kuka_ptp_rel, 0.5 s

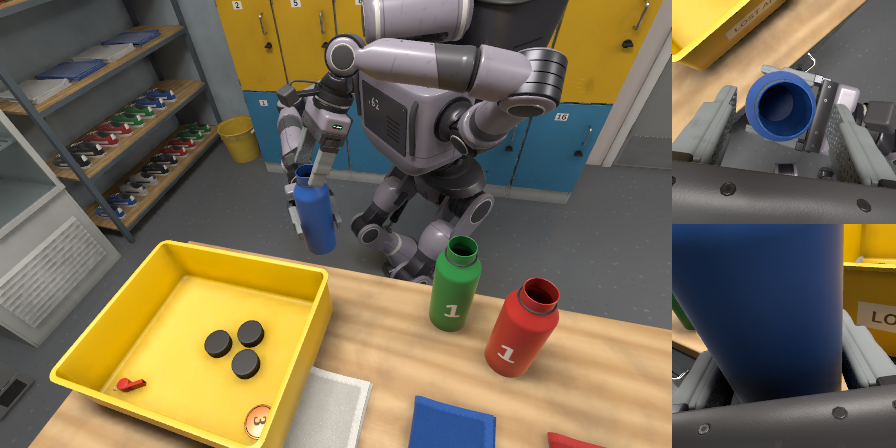R joints 83 -6 -86 68 -74 13 -24, 483 271 111, 19 97 -17, 98 -19 0, 74. L joints -23 139 50 96 -60 76 37, 472 252 250, 46 -4 -89, -9 -100 0, 73. Torso joints 240. Camera 644 783 645, -26 -66 -71, -88 46 -11

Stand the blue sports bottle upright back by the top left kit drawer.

R: PTP_REL {A1 -0.08, A2 -0.04, A3 0.09, A4 -0.09, A5 0.03, A6 0.09, A7 -0.14}
R: GRIP(64.5)
L: PTP_REL {A1 -0.17, A2 0.04, A3 -0.21, A4 0.27, A5 -0.18, A6 -0.36, A7 0.16}
L: GRIP(66.4)
